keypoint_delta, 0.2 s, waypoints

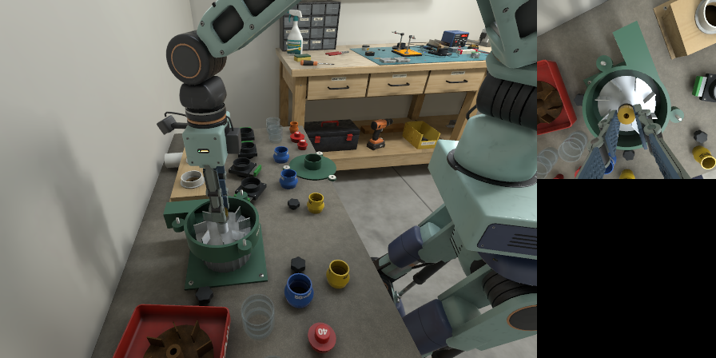R -103 363 429, 0 100 -1, 4 1 100, 26. Base. Camera 505, -1 57 82, 100 2 0

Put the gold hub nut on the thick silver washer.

R500495501502500526500500475 B500500500
